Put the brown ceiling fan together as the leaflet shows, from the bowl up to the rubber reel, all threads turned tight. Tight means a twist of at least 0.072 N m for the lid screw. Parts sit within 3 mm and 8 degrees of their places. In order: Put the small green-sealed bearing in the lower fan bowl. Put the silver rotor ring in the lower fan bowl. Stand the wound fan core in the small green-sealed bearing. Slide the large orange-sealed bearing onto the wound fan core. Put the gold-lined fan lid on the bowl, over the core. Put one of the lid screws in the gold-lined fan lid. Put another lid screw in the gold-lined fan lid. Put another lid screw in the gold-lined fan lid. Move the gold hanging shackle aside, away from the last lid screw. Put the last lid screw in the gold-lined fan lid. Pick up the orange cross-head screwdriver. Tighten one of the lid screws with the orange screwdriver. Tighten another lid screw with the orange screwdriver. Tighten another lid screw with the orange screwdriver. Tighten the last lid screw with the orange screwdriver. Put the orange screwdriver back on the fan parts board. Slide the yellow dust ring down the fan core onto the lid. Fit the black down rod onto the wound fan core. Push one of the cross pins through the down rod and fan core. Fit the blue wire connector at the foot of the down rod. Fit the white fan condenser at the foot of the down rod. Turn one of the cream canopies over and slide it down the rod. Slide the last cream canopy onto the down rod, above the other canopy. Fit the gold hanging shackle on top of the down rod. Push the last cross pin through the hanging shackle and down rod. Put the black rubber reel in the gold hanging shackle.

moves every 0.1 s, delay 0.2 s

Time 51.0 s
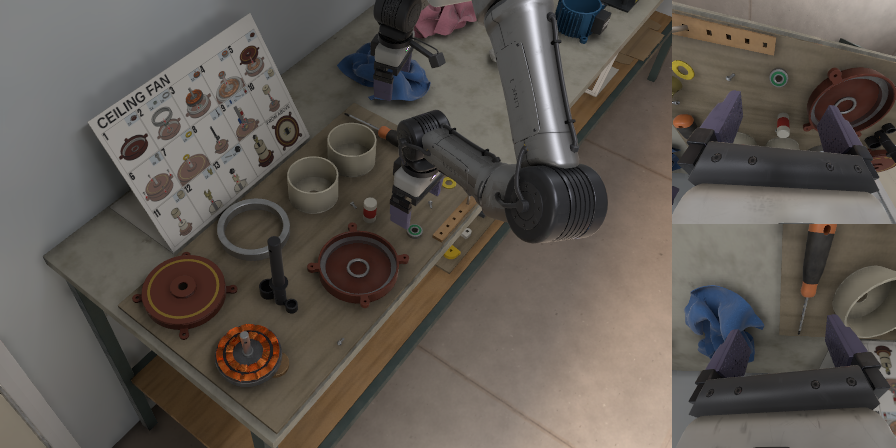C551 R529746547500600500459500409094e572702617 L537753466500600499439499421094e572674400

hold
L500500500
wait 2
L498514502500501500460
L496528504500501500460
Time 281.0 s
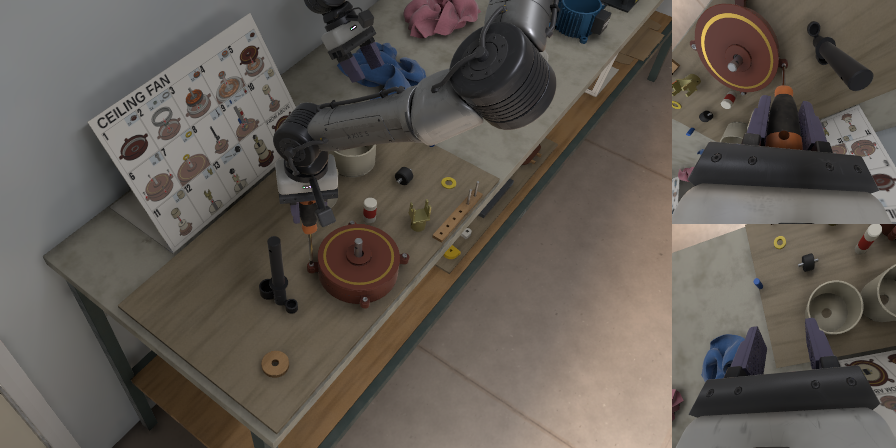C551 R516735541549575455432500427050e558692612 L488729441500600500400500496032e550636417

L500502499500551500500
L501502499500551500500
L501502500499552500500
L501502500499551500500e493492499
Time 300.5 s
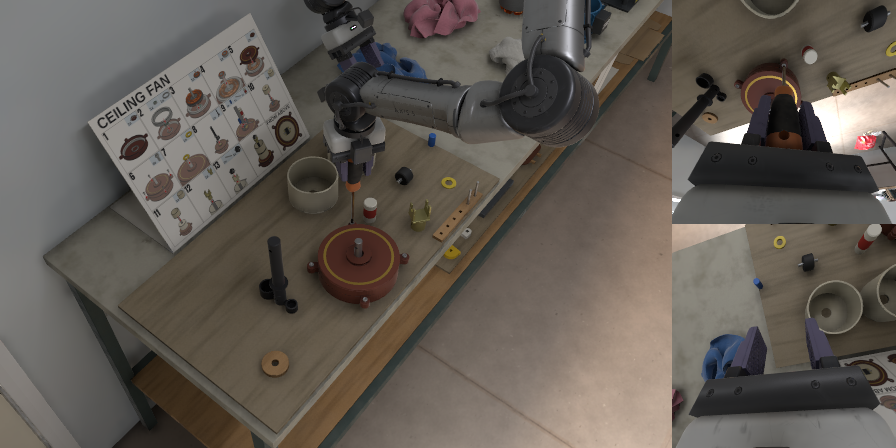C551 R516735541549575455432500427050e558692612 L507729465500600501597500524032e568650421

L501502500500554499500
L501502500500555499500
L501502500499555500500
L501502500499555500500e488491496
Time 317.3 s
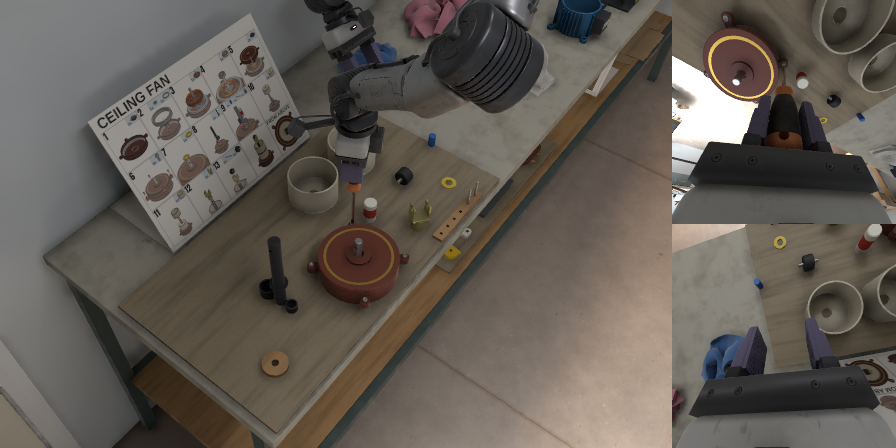C551 R516735541549574455432500427050e558692612 L507729466499600500509500600032e544628416

L500500500499446500500
L500500500499446499500
L500500499500446500500e509508501
L501500499500446500500
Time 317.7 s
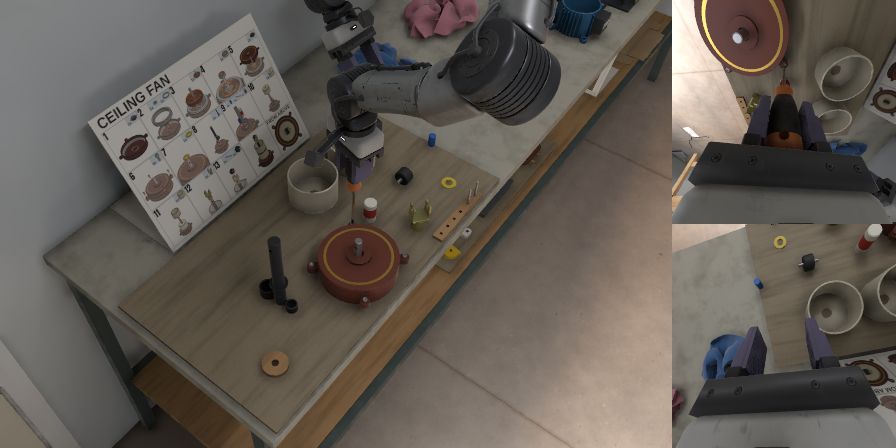C551 R516735541549575455432500427050e558692612 L507729466500600500432500573032e550634416

L501500500499446500500
L500500500499446500500
L500500500500446500500
L500500499500446500500e507507502
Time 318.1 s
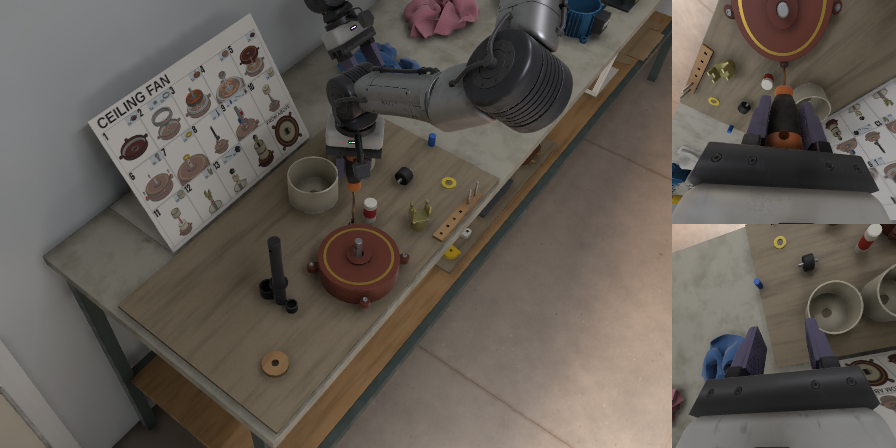C551 R516735541549575455432500427050e558692612 L507729466500600500400500510032e555638416

L500500500500446499500
L500500500500446499500
L500501500499446500500
L501501500499446500500
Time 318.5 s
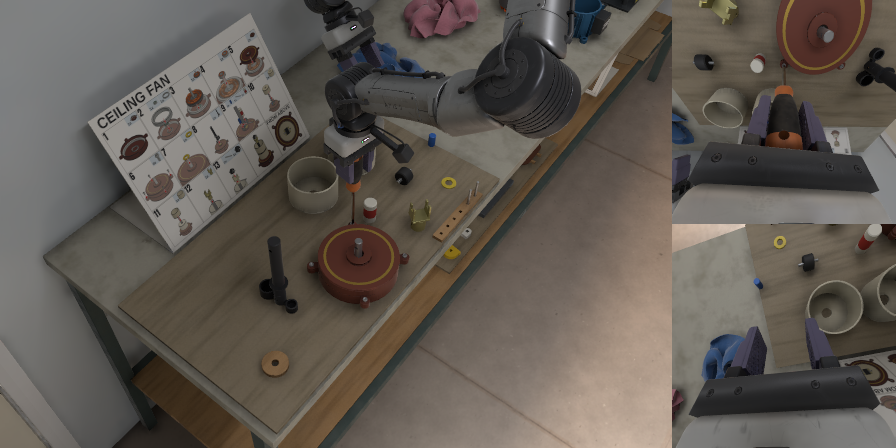C551 R516735541549575455432500427050e558692612 L507729465501600500433501426032e558641417

L500501500500446500500
L500500500500446500500e507507503
L500500500500447499500
L500500500500451499500
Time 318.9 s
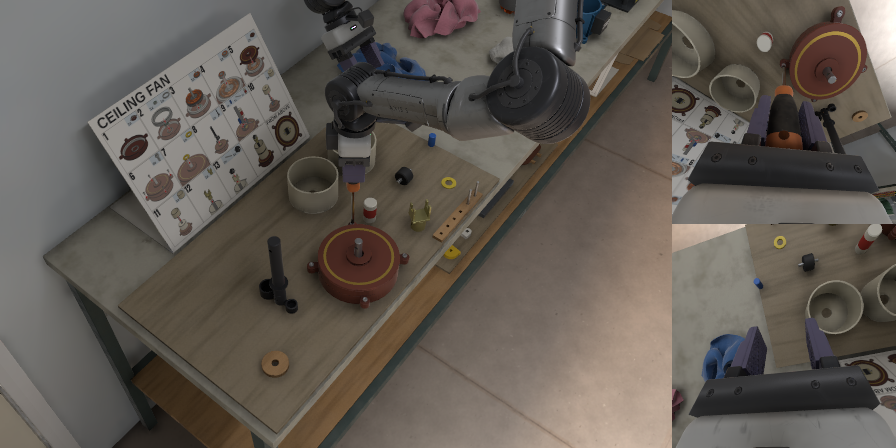C551 R516735541549575455432500427050e558692612 L507729465500600500509500400032e563645419

L501500500500461500500
L501501501500474500500
L500502500500487500500
L500503500500497499500
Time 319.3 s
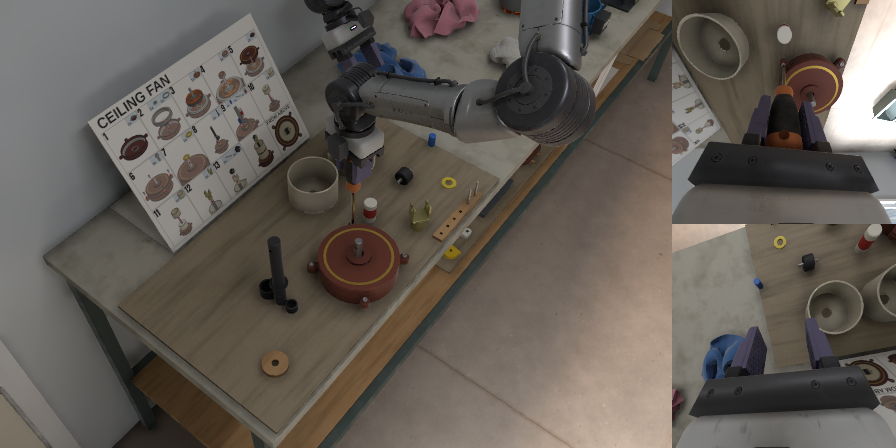C551 R516735541549575455432500427050e558692612 L507729465500600501569500427032e566648420

L501503500500508499500
L501503500500519500500
L502503500500532500500e493494497
L501502500500543500500
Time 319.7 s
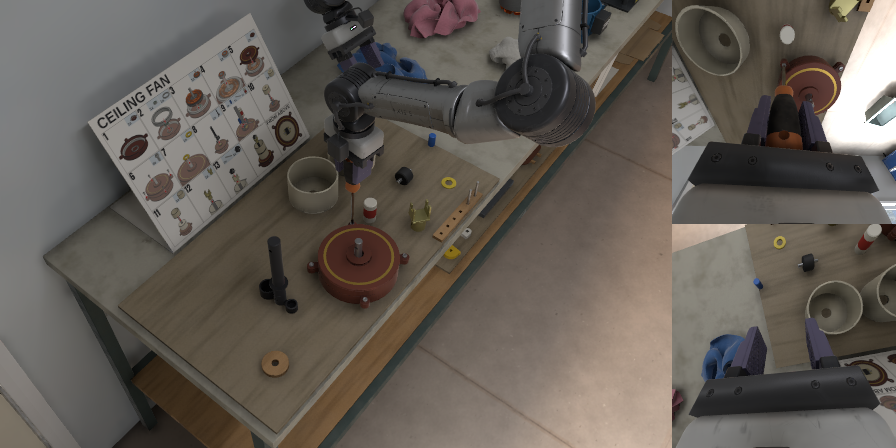C551 R516735541549575455432500427050e558692612 L507729466500600501567500426032e566649421

L501502500500549499500
L501502500499551499500
L501502500500551499500
L501502499500551499500e489491497
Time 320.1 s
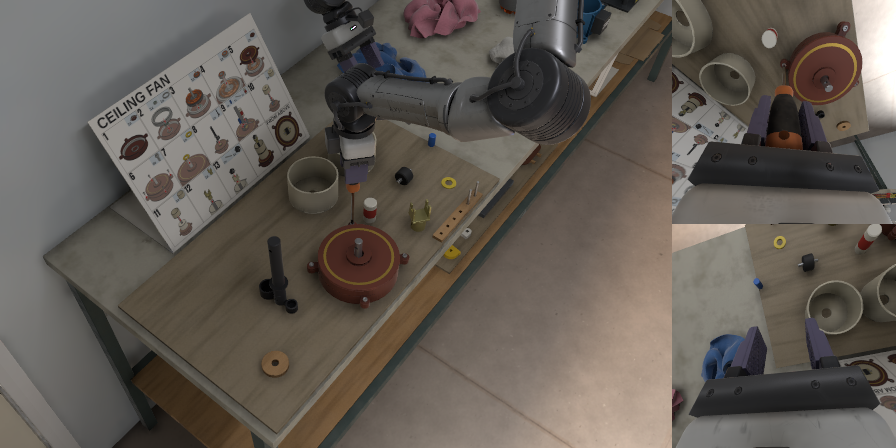C551 R516735541549575455432500427050e558692612 L507729466500600501518501402032e564646419

L501502500500552500500
L501502500499552500500
L501502500499551500500
L501502499500551499500
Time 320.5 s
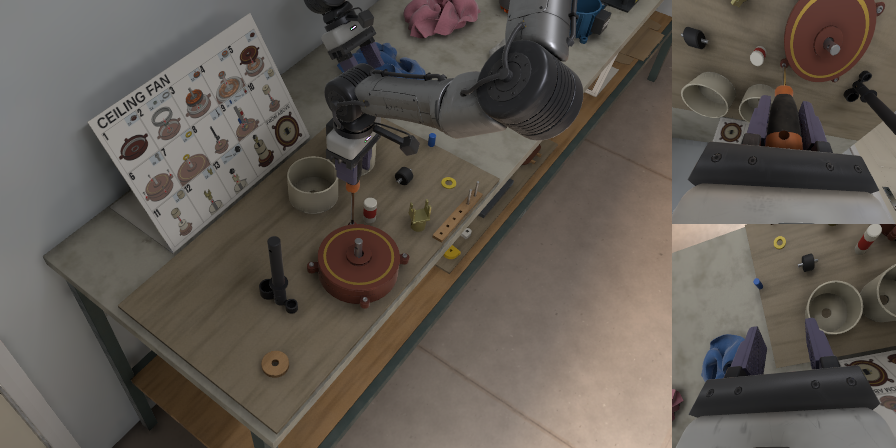C551 R516735541549575455432500427050e558692613 L507729466500600500437500422032e560642418

L501502499500552499500e488491498
L501502500499552500500
L501502500499551500500
L501502500499552500500
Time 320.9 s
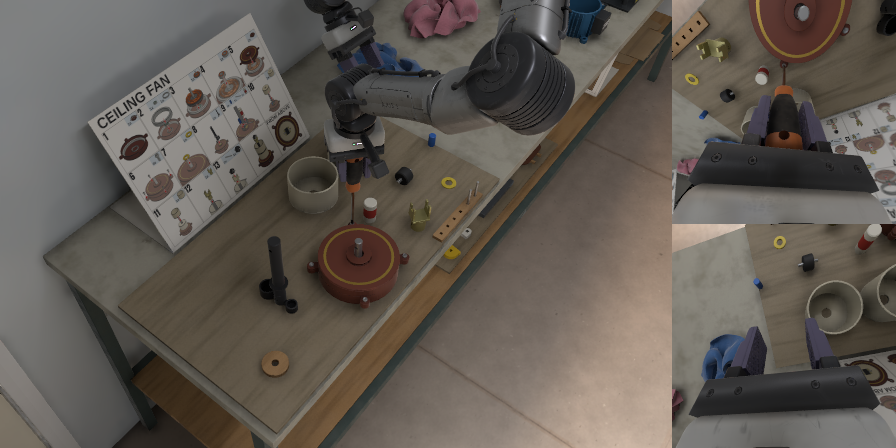C551 R516735541549575455432500427050e558692612 L507729466500600500402500479032e556639417

L501502499500552500500
L501502499500551500500e487490499
L500502500499551500500
L500502500499552500500
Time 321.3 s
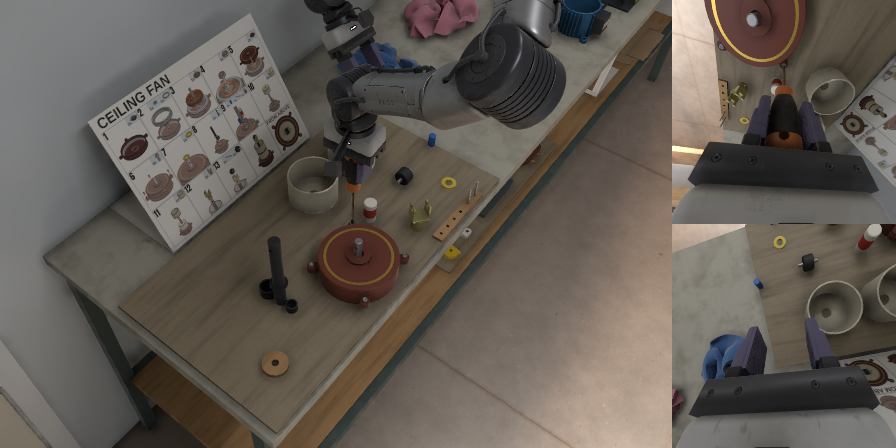C551 R516735541549575455432500427050e558692612 L507729466499600500421499561032e552636416

L501502499500552500500
L501502499500551500500
L500502500499551500500
L500502500499552500500e482489503
